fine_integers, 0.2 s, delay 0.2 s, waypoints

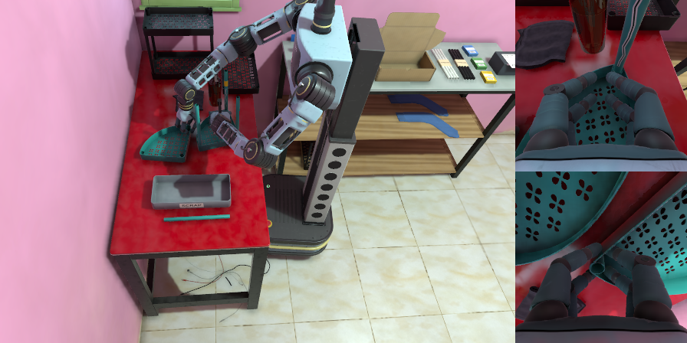R 538 -38 28, 3 2 -100, 70 71 3, 0, tips 20 -6 129, 19 10 130, -19 11 130, -19 -9 130. L 401 -112 47, 9 -81 -58, -99 -11 0, 12, tips 19 14 131, 19 -14 131, -19 -14 131, -19 14 131. Base. Camera 269 1124 1266, -3 -61 -79, -100 -3 6
53778,-3802,2767,11773,28884,425,1,2039,-586,12883,1857,1035,13034,-1857,1054,13000,-1857,-936,13026,40094,-11234,4664,17582,-15700,8985,1189,1878,1442,13088,1857,-1367,13063,-1857,-1396,13102,-1857,1380,13097,0,0,0

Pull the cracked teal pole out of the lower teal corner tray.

53818,-3775,2674,11787,28869,672,930,2071,-1199,12932,1857,1581,13077,-1857,1690,13043,-1857,-1567,13059,40127,-11210,4722,17588,-15703,8977,1200,1876,1458,13091,1857,-1404,13075,-1857,-1408,13052,-1857,1368,13101,-13,7,1
